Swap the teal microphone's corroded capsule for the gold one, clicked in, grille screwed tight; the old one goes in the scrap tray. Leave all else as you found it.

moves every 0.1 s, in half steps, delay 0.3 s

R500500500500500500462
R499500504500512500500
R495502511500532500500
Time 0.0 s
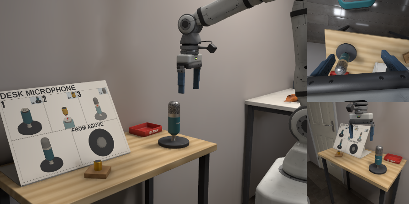C511 R531546544500600500448500415110e605460494

R491504522500554500500
R488504530500576500500
R490506534500588500500
R488506536500590500500
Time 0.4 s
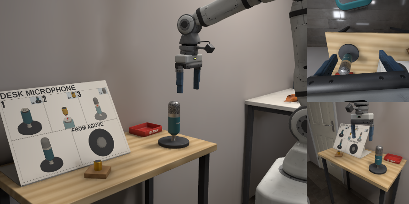C511 R530546546500600500434500424094e604461495

R487506534500592500500
R487506534500592500500
R488506536500592500500
R488506536501592501500
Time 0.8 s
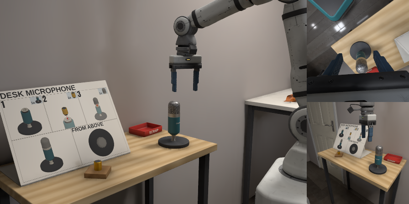C511 R527547554500600500401500489072e598462500

R488506536501592499500
R487506534501592499500
R486508536501594501500
R487506534501594501500
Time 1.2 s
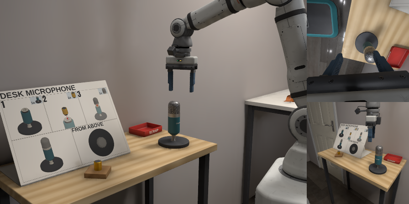C511 R524549562500600500417500555072e593464505

R488504533500590500500
R488506533500584500500
R491510527500568500500
R495512517501544501500
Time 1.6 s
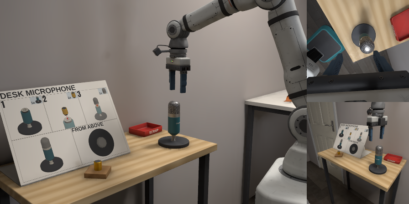C511 R521550569500600500472500596072e589467510

R497510509501524501500
hold
hold
hold
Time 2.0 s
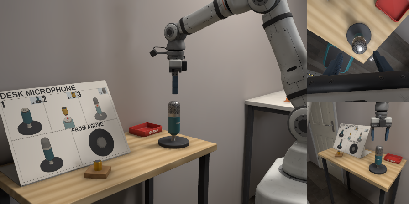C511 R520552573500600500507500600072e587468513

R499516501500500500490
R499534504
R497548506
R499554504
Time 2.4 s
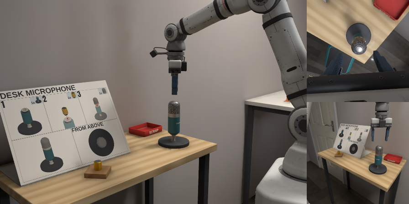C511 R520554574500600500509500600071e586468514

R501556501
R501554499
R500540500
R500528500
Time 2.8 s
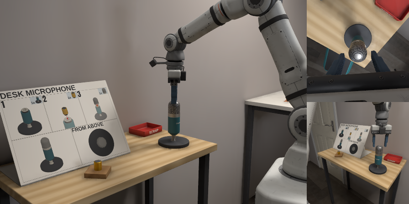C511 R519565575500600500509500600062e583471517

R500514500
hold
hold
R500500500500500500460
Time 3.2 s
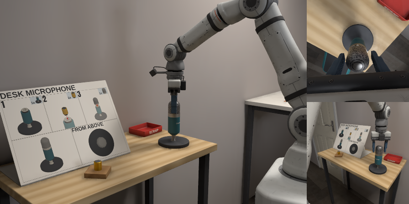C511 R519572575500600500509500600062e581472519

R500500500500500500460
R500500500500500500460
R501498499500500500460
R501498499500500500460
R500498500500500500490
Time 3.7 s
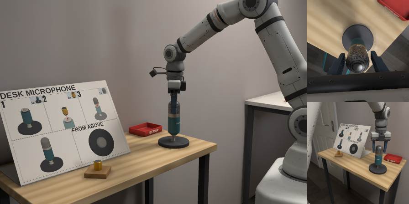C511 R519572575500600500509500600051e581472519

R500498500500500500490
R500498500500500500490
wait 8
R500496500500454500500
R500496500500408500500
R500496500500392500500
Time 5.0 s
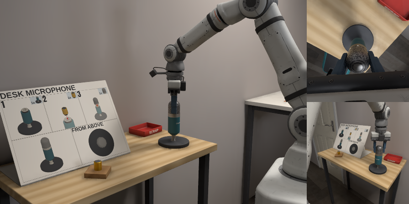C511 R519572574500600500509500600047e581472519

R500496500500392500500
R500496500500392500500
R500496500500392500500
R500496500500392500500
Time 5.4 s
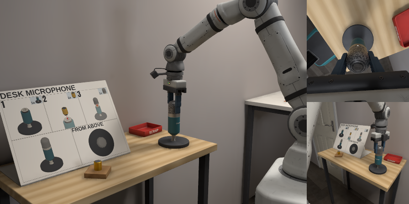C511 R519572574500600500448500585047e581472519

R500496500500392500500
R500496500500392500500
R500496500500392500500
R500496500500392500500
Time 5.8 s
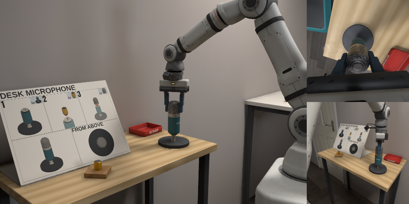C511 R519572575500600500401500511047e581472519

R500496500500392500500
R500496500500392500500
R500496500499392501500
R500496500499390501500
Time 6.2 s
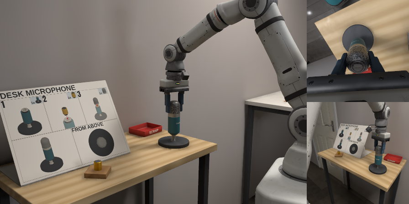C511 R519572575500600500424500435047e581472519

R500496500500390500500
R500496500499392501500
R500496500499392501500
R500496500500392500500
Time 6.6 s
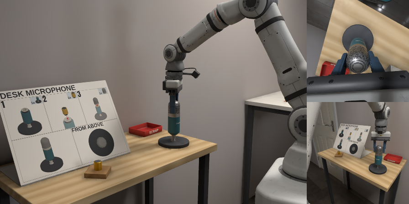C511 R519572574500600500496500400047e581472518

R500496500500392500500
R500496500500392500500
R500496500500392500500
R500496500500392500500
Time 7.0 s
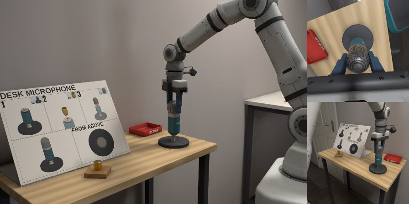C511 R519572574500600500562500422047e581472518

R500496500500396500500
R500496500500414500500
R500496500500438500500
R500496500500468500500
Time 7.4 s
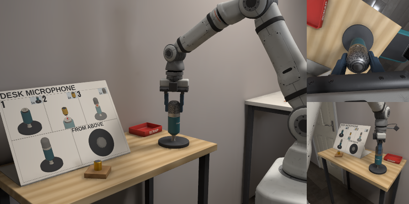C511 R519572574500600500600500501047e581472518

R500496500500490500500
hold
hold
R500496500500500500510
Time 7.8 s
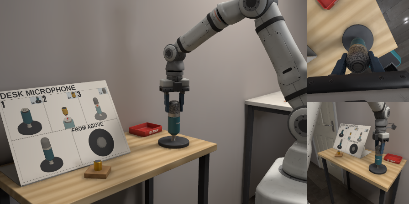C511 R519572574500600500596500529047e581472518

R500496500500500500509
hold
hold
R500502500499524499500
R501502499499568499500
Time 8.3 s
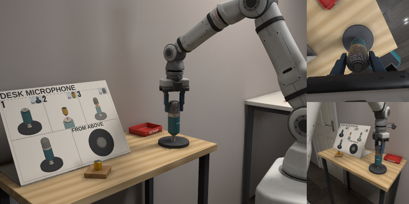C511 R519571575500600500595500530057e581472518

R500500500500598500500
R500498500500606500500
R500500500500606500500
R500500500500606500500
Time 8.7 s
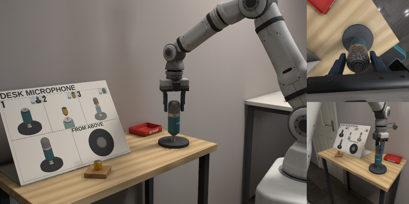C511 R519572574500600499600500497056e581472519

R500500500500608500500
R501500499500608500500
R501500499500608500500
R500498500499608499500
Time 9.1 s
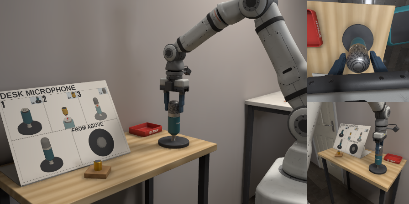C511 R519571574499600500567500426056e581472518

R500498500499606499500
R500500500500606500500
R500500500500608500500
R500500500500608500500
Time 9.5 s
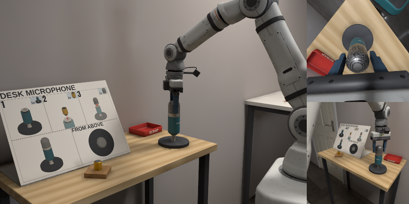C511 R519571574500600499492499400056e581472519

R500500500500608500500
R501498499500606500500
R500498500500606500500
R500500500500608500500
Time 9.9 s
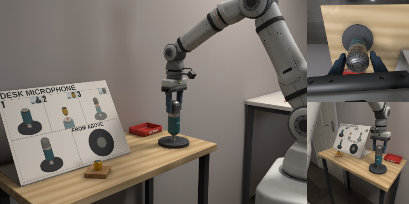C511 R519572575499600500422500437056e581472518

R500500500500608500500
R500500500500608500500
R500500500500608500500
R500500500500606500500
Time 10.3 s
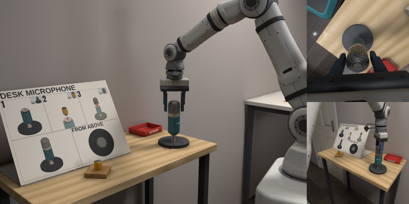C511 R519571574500600500400500503056e581472518

R500498500500594500500
R500498500500574500500
R500500500500548500500
hold
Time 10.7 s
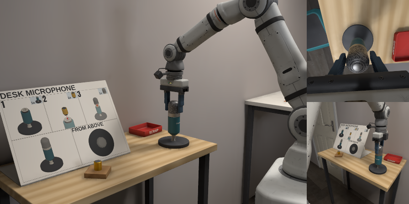C511 R519571574500600500440500580056e581472518

R500500500500504500500
hold
R500498500500500500460
R500498500500500500460
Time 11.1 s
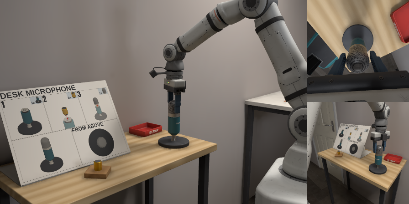C511 R519571574500600500466500594056e581472518

R500500500500500500460
R500500500500500500460
R500500500500500500490
R500500500500500500490
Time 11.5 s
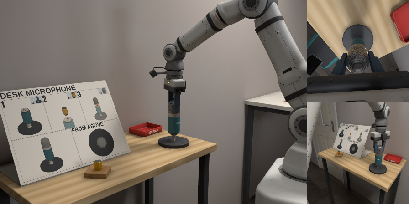C511 R519571574500600500466500594048e581472518

R500500500500476500490
R501500501500432500500
R501500501500402500500
R501500501499394501500
R500500500499392501500
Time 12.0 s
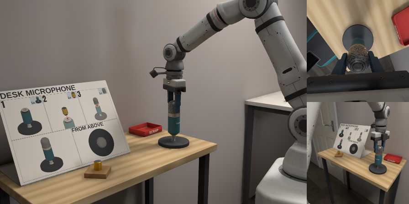C511 R519571574500600500445500584047e581472518

R500500500500392500500
R500500500500392500500
R499500501500392500500
R499500501500392500500
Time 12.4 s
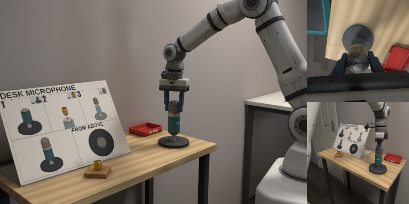C511 R519571574500600500402500518047e581472518

R499500501499394501500
R499500501499394501500
R499500501500392500500
R499500501500392500500
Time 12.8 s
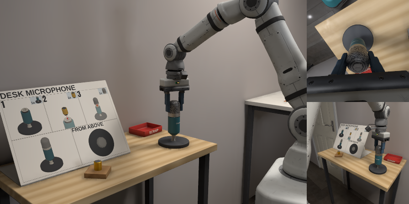C511 R519571574500600500419500441047e581472518

R497500500499392501500
R497500500500392500500
R497500500500392500500
R499500499500394500500
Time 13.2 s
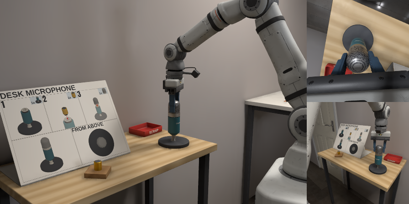C511 R519571574500600500487500401047e581472518

R499500499500394500500
R499500499500392500500
R499500499500392500500
R499500499500392500500
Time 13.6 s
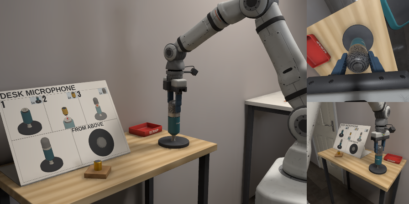C511 R519571575500600500563500422047e581472518

R499500499500392500500
R500500497500404500500
R500500497500426500500
R500500497500454500500
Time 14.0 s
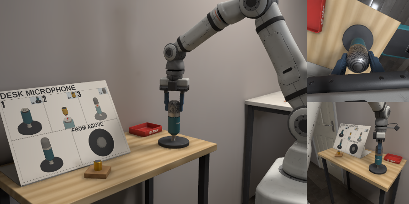C511 R519571575500600500600500492047e581472518

R500500497500480500500
hold
hold
R500500497500500500510
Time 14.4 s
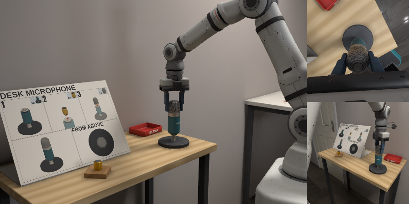C511 R519571575500600500596500530047e581472518

R500500497500500500509
hold
hold
R501500501500508500500
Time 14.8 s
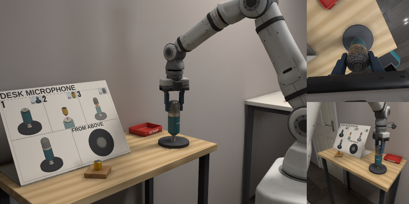C511 R519571574500600500595500530057e581472518

R501500501500546500500
R500500500500586500500
R500500500500604500500
R500500500500608500500
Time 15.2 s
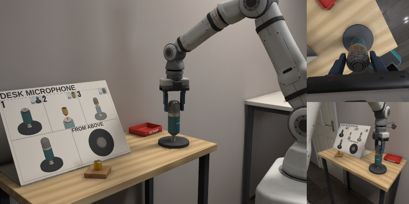C511 R519571574500600500599500516056e581472518

R500500500499608499500
R500498500499606499500
R500498500500606500500
R500498500500608500500
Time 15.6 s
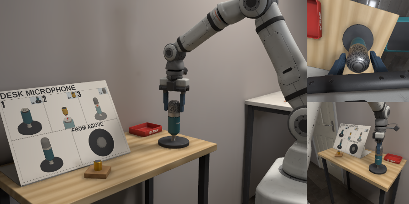C511 R519571574500600500580500440056e581472518

R500500500500608500500
R500500500500608500500
R501500499500608500500
R501500499500608500500
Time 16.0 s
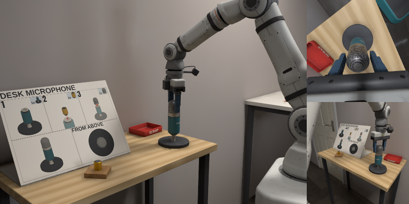C511 R519571575500600500512500401056e581472518

R500500500500606500500
R500500500500606500500
R500500500500608500500
R500500500499608499500
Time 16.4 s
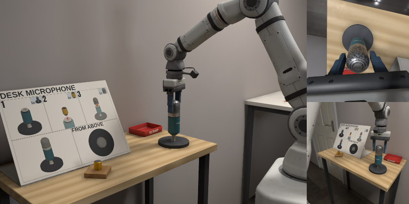C511 R519571574499600500436500423056e581472518

R500500500499608499500
R500500500500608500500
R500498500501606501500
R500498500500606500500
